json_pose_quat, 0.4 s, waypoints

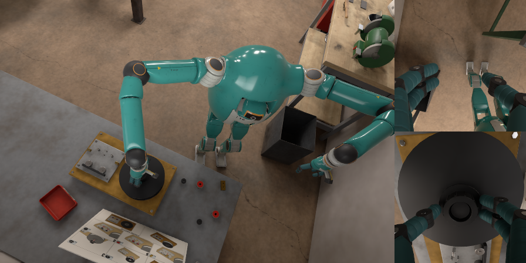R 442 -500 149, -1 0 -100, 92 -40 -1, 54, tips 0 -36 145, 12 35 147, -12 35 146. L 413 243 216, 1 0 -100, -3 -100 0, 62, tips 0 40 146, 12 -39 146, -12 -39 147. Base. Camera 681 -392 1103, -43 13 -89, -1 99 14
{"right": {"position": [0.442, -0.500, 0.149], "rotation": [0.001, -0.836, -0.549, 0.003], "gripper": 0.054, "thumb": [0.000, -0.036, 0.145], "index": [0.012, 0.035, 0.147], "middle": [-0.012, 0.035, 0.146]}, "left": {"position": [0.413, 0.243, 0.216], "rotation": [0.002, 1.000, -0.016, 0.006], "gripper": 0.062, "thumb": [0.000, 0.040, 0.146], "index": [0.012, -0.039, 0.146], "middle": [-0.012, -0.039, 0.147]}, "base": [0.000, 0.000, 0.000]}

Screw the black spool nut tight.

{"right": {"position": [0.443, -0.501, 0.148], "rotation": [0.004, -0.523, -0.853, 0.001], "gripper": 0.055}, "left": {"index": [0.012, -0.039, 0.147]}}
